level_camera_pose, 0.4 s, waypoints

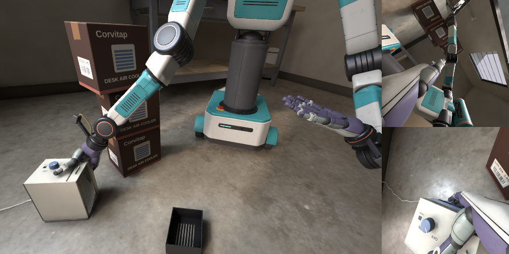R -387 441 437, -53 44 -72, -27 72 64, 93, tips 15 -21 116, 22 115 112, 4 117 116, -12 118 112, -28 112 90. L 345 118 427, -35 -93 4, 78 -32 -54, 27, tips 56 -104 74, 27 -141 92, 5 -150 97, -17 -142 92, -40 -121 80. Camera 575, 3 49 87, 100 -5 0
R403610359447544428473572564093t500500500i500500500m500500500r500500500l500500500 L586530357465407504578468446027t500500500i500500500m500500500r500500500l500500500

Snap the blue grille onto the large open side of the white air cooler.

R403610360447546429473570566093t500504502i500496502m500498501r500498501l500498502 Lm500501501l500501500
